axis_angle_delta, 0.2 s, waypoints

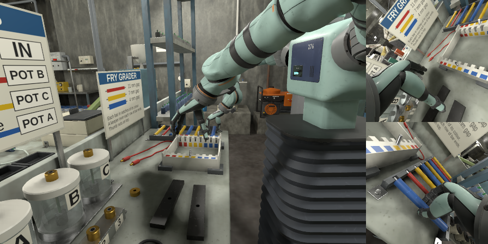R 363 -262 908, -1 0 -100, 99 -16 -1, 16, tips 13 24 105, 18 53 105, 4 53 105. L 473 185 1045, 0 0 -100, -88 48 0, 81, tips 13 10 103, 18 -89 104, 3 -90 105. Base. Camera 460 731 1229, 6 -96 -26, -100 -5 -4

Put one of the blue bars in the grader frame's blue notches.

right position: 0.0 0.0 0.4; gripper: 0.1; thumb: 0.0 0.7 -0.2; index: 0.0 -0.3 -0.1; middle: 0.0 0.0 -0.1
left position: 0.0 0.0 0.0
base: 0.0 0.0 0.0
